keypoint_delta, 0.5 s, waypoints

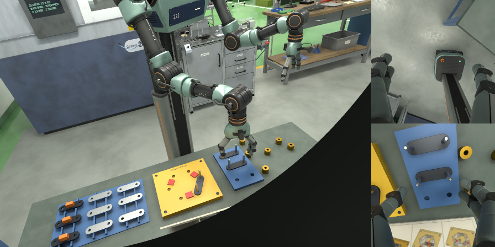R 115 593 604, -1 100 0, 99 1 16, 86, tips 0 -52 146, 12 51 147, -12 51 147. L 438 471 987, 0 100 0, -68 0 -74, 126, tips 0 75 145, 12 -74 147, -12 -74 147. Base. Camera 680, -8 58 81, 99 14 0

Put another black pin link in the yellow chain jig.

R499536500498500500507498501t500500500i500501500m500501500 L500500500 B500500500
